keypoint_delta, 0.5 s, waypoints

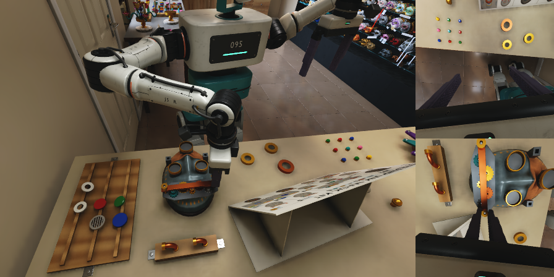R 42 493 326, 0 100 0, 4 0 100, 17. L 404 296 661, 0 100 0, -93 0 -38, 128. Base. Camera 610, 3 70 71, 100 -4 0

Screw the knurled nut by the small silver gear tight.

R500500500499500485501500515 B500500500
